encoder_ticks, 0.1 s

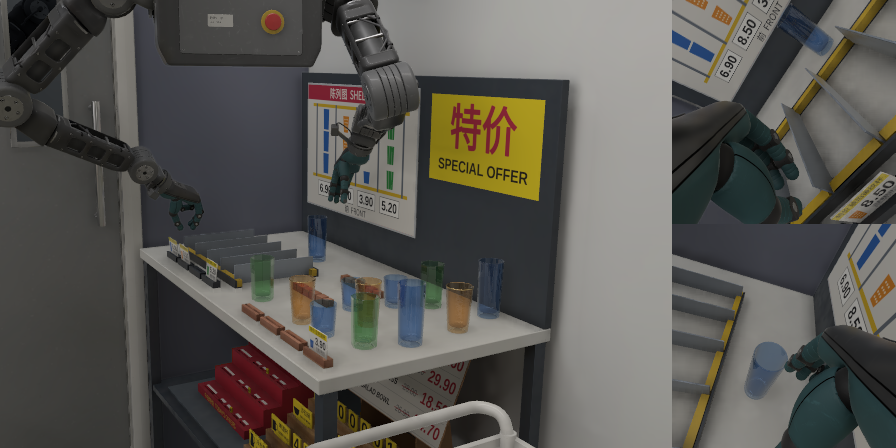R joints -58 2 17 138 32 -54 -11, 195 -283 189, -13 21 -97, 99 -2 -14, 96, tips 15 -12 123, 21 106 124, 4 106 125, -13 107 122. L joints 14 50 -73 108 2 -20 4, 337 92 106, 39 -3 -92, -23 97 -13, 15, tips 15 -32 124, 24 -62 125, 6 -62 126, -10 -40 66. Torso joints 645. Base. Camera -1637 226 519, 94 -26 -20, -26 -96 1
1385,2074,2241,3614,2417,1431,1927,96,15,-12,123,21,106,124,4,106,125,-13,107,122,2206,2614,1218,3280,2074,1826,2090,15,15,-32,124,24,-62,125,6,-62,126,-10,-40,66,645,0,0,2048

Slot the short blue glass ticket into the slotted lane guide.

1384,2074,2241,3614,2418,1431,1927,96,15,-12,123,21,106,124,4,106,125,-13,107,122,2120,2609,1236,3342,1995,1786,2124,15,15,-32,124,24,-62,125,6,-62,126,-10,-40,66,645,0,0,2048
